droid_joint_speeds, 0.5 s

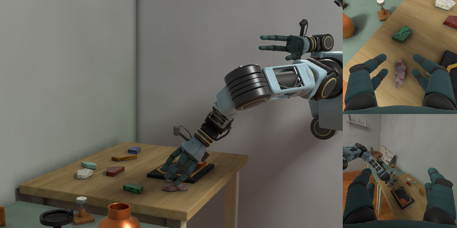R joints 33 -13 -11 143 61 -97 73, 334 32 427, 22 97 -7, 95 -20 23, 112, tips 19 -66 131, 19 66 131, -19 66 131, -19 -66 131. L joints 24 92 -53 130 -150 77 21, 398 464 49, 38 54 -76, 82 -57 0, 53, tips 19 34 131, 19 -35 131, -19 -35 131, -19 35 131. Torso joints 711. Base. Camera -593 1441 464, 70 -69 -16, -70 -71 1

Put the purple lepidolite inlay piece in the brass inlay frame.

[0.00, 0.00, 0.00, 0.00, 0.00, 0.00, 0.00, 0.00, 0.000, 0.000, 0.000, 0.000, 0.000, 0.000, 0.000, 0.000, 0.000, 0.000, 0.000, 0.000, -0.05, -0.05, -0.04, -0.05, -0.08, -0.04, 0.02, 0.84, 0.000, -0.023, -0.004, 0.000, 0.031, -0.006, 0.000, 0.032, -0.006, 0.000, -0.029, -0.006, 0.000, 0.000, 0.000, 0.000]
